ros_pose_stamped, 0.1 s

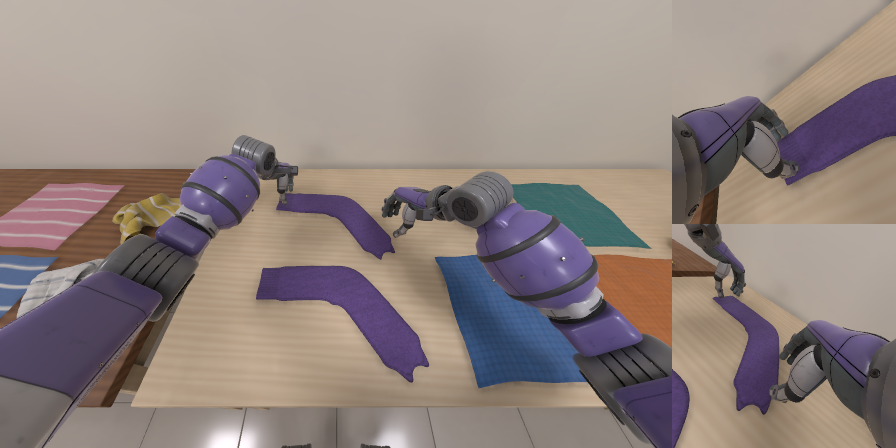R 546 -138 881, 6 23 -97, 96 25 12, 45, tips 15 16 124, 21 77 125, 4 77 125, -12 78 122. L 705 154 838, 0 0 -100, -100 7 0, 45, tips 15 -17 124, 21 -77 125, 4 -77 125, -12 -78 122. Base. Head 0 48. Camera 172 0 1290, 67 0 -74, 0 -100 0
right_pose: {position: {x: 0.5463, y: -0.1380, z: 0.8808}, orientation: {x: -0.600, y: -0.790, z: -0.112, w: 0.047}}
right_gripper: {position: 0.0453}
right_thumb: {thumb_x: 0.0152, thumb_y: 0.0165, thumb_z: 0.1242}
right_index: {index_x: 0.0208, index_y: 0.0767, index_z: 0.1254}
right_middle: {middle_x: 0.0042, middle_y: 0.0767, middle_z: 0.1253}
right_ring: {ring_x: -0.0123, ring_y: 0.0778, ring_z: 0.1216}
left_pose: {position: {x: 0.7051, y: 0.1538, z: 0.8379}, orientation: {x: -0.682, y: 0.732, z: 0.000, w: 0.002}}
left_gripper: {position: 0.0447}
left_thumb: {thumb_x: 0.0151, thumb_y: -0.0169, thumb_z: 0.1243}
left_index: {index_x: 0.0209, index_y: -0.0768, index_z: 0.1252}
left_middle: {middle_x: 0.0043, middle_y: -0.0765, middle_z: 0.1252}
left_ring: {ring_x: -0.0122, ring_y: -0.0776, ring_z: 0.1216}
base: {forward: 0.0000, left: 0.0000, turn_left: 0.000}
head: {pan: 0.002, tilt: 0.837}

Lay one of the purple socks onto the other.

right_pose: {position: {x: 0.5416, y: -0.1172, z: 0.8864}, orientation: {x: -0.543, y: -0.838, z: -0.048, w: 0.020}}
right_gripper: {position: 0.0452}
right_thumb: {thumb_x: 0.0154, thumb_y: 0.0164, thumb_z: 0.1242}
right_index: {index_x: 0.0208, index_y: 0.0770, index_z: 0.1254}
right_middle: {middle_x: 0.0041, middle_y: 0.0771, middle_z: 0.1253}
right_ring: {ring_x: -0.0123, ring_y: 0.0777, ring_z: 0.1216}
left_pose: {position: {x: 0.7048, y: 0.1537, z: 0.8376}, orientation: {x: -0.682, y: 0.732, z: 0.001, w: 0.002}}
left_gripper: {position: 0.0443}
left_thumb: {thumb_x: 0.0153, thumb_y: -0.0169, thumb_z: 0.1239}
left_index: {index_x: 0.0208, index_y: -0.0767, index_z: 0.1251}
left_middle: {middle_x: 0.0042, middle_y: -0.0768, middle_z: 0.1252}
left_ring: {ring_x: -0.0123, ring_y: -0.0774, ring_z: 0.1216}
base: {forward: 0.0000, left: -0.0001, turn_left: 0.000}
